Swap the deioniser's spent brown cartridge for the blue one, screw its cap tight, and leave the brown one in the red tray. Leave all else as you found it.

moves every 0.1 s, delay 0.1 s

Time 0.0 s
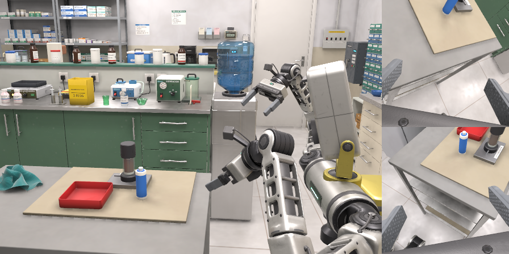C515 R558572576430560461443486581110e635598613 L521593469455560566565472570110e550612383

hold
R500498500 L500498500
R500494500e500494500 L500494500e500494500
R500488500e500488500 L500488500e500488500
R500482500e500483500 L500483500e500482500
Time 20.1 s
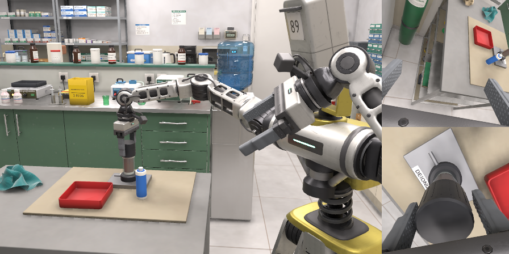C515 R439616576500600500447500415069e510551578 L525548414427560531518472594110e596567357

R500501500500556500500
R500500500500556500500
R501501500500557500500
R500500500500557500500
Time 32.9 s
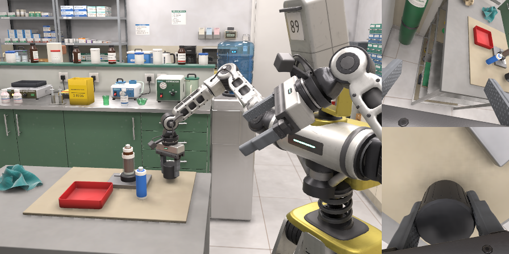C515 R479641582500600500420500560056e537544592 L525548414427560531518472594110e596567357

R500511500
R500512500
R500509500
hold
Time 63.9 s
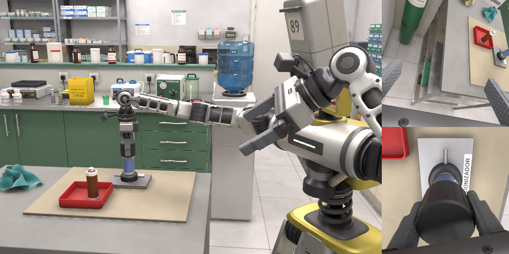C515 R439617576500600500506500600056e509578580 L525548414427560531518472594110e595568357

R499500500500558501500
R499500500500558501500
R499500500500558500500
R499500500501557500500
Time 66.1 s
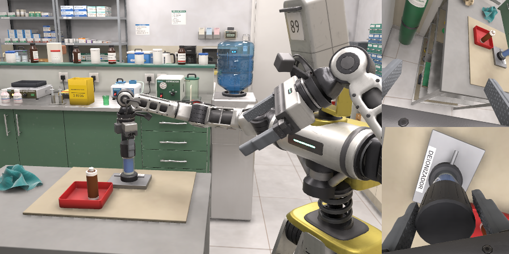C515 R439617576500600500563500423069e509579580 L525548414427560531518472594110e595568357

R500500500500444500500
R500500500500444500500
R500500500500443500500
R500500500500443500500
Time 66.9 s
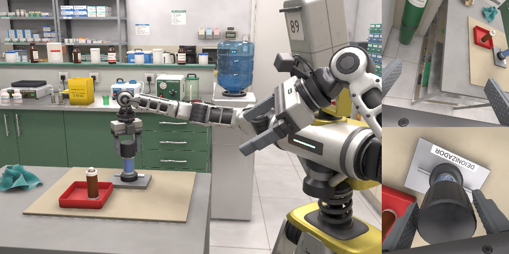C515 R439617576500600500573500569069e509578580 L525548414427560531518472594110e595568357

R500500500500443500500
R500500500500443500500
R500500500500444500500
R500500500500444500500
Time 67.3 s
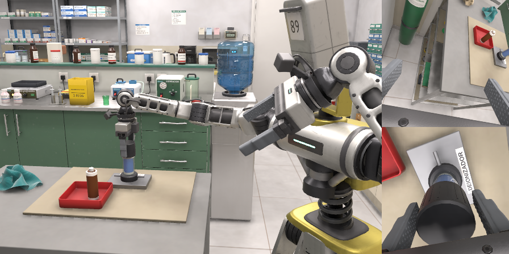C515 R439617576500600500499500600069e509578580 L525548414427560531518472594110e595568357

R500500500500444500500
R500500500500444500500
R500500500500444500500
R500500500500443500500
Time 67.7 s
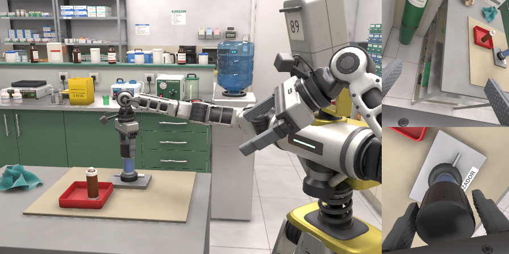C515 R439617576500600500426500568069e509578580 L525548414427560531518472594110e595568357

R500500500500443500500
R500500500500444500500
R500499500500444500500
R500499500501444500500
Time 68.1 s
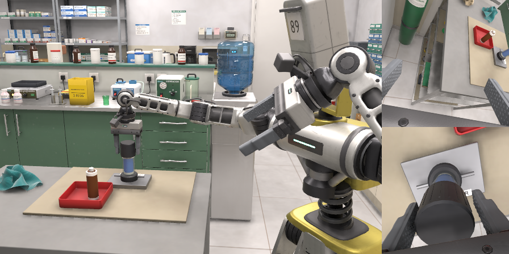C515 R439617576500600500400500492069e509577580 L525548414427560531518472594110e595568357

R500500500501447499460
R500501500500462499460
R500501500500484500460
R499501500500516500490
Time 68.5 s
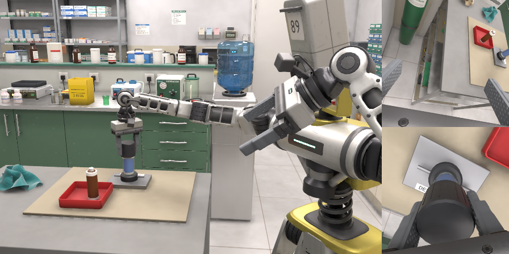C515 R439617576500600500419500442056e509577580 L526548414427560532518472594110e595567357

R499501500499542500490
R499501500500555501490
R499501500500558501500
R499501500500558501500
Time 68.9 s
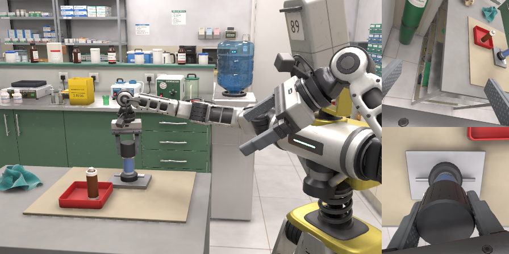C515 R439617576501600500400501508056e509577580 L526548414427560531518472594110e595568357

R499501500500558501500
R499501500500557501500
R499501500500557501500
R499501500500557501500
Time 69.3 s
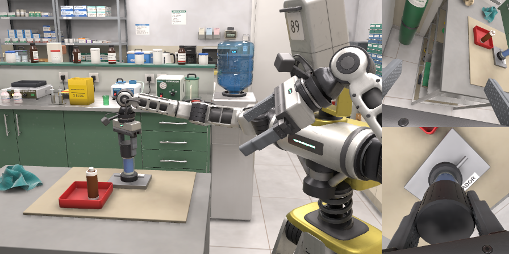C515 R439617576501600500439501579056e509578580 L526548414427560531518472594110e595568357

R499501500500557501500
R499501500501557501500
R499501500501558501500
R499501500501558501500
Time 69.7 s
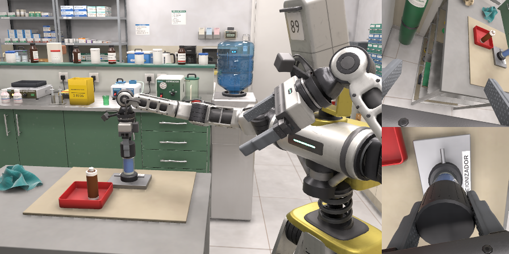C515 R439617576501600499518501598056e509578580 L526548414427560531518472594110e595568357

R499501500501557501500
R499501500501557501500
R499501500501557501500
R499501500501557500500
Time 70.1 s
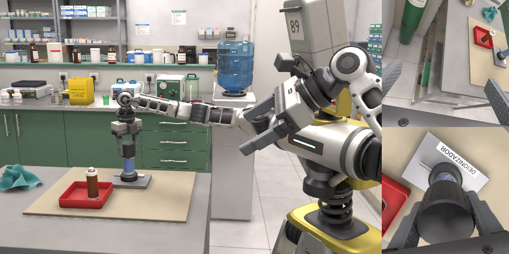C515 R439617576500600499585500553056e509579580 L526548414427560531518472594110e595568357

R499501500501557500500
R499501500501557500500
R499501500501558500500
R499501500501558500500
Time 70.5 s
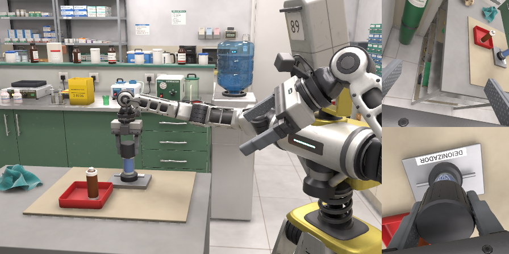C515 R439617576500600499596500473056e509579580 L526548414427560531518472594110e595568357

R499501500501557500500
R499501500501557500500
R499501500501553500500
R499501500500534499500
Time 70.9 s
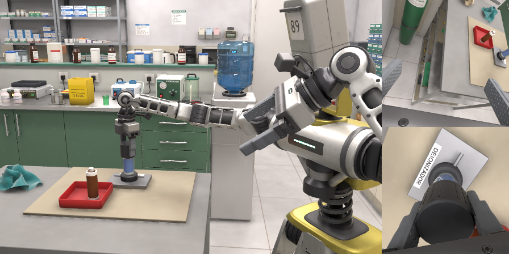C515 R439617576499600500546500411056e509580580 L526548414427560531518472594110e595568357

R499501500500513499500
hold
hold
R499501500500500500500
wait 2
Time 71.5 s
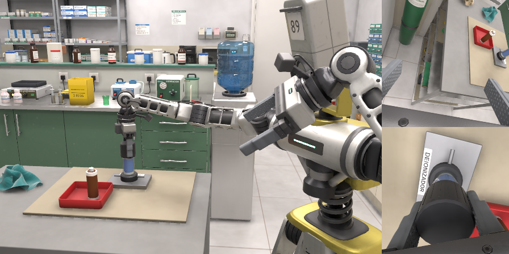C515 R439617576500600500535500406056e509580580 L526548414427560531518472594110e595568357

hold
R500500500500500500500
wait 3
R500500500500496500513
R500500500500478499500
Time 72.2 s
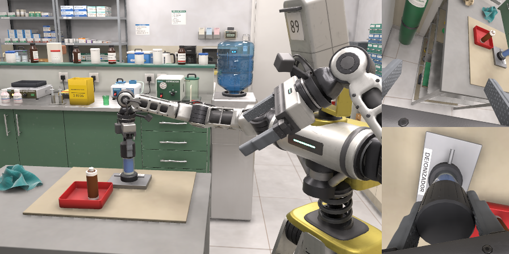C515 R439617576499600500536500407056e509580580 L525548414427560531518472594110e595568357

R499500500501458499500
R499500500500449500500
R500501500500447500500
R501500500500447500500
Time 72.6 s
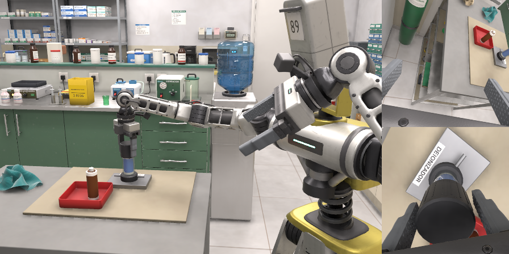C515 R439617576500600500582500442069e509580580 L525548414427560531518472594110e595568357

R500500500500447500500
R500500500500447500500
R500500500500447500500
R500500500501446500500
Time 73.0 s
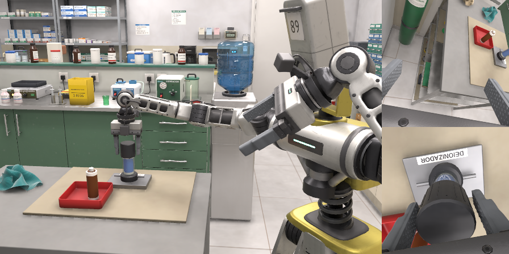C515 R439618576500600500599500516069e509579580 L525548414427560531518472594110e595568357

R500500500501446500500
R500500500500447500500
R500500500500447499500
R500500500500447500500
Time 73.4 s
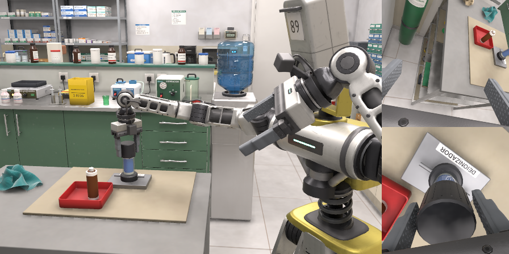C515 R439618576500600500559500581069e509578580 L525548414427560531518472594110e595568357

R500500500500447500500
R500500501500447500500
R500500500500447500500
R500500499500447500500
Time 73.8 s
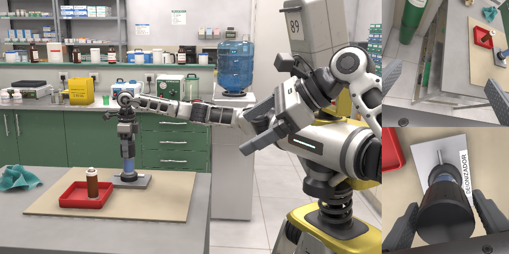C515 R439617576500600500486500599069e509578580 L525548414427560531518472594110e595568357

R500500500500447500500
R500500500500447500500
R500500500501447500500
R500500500501446500500
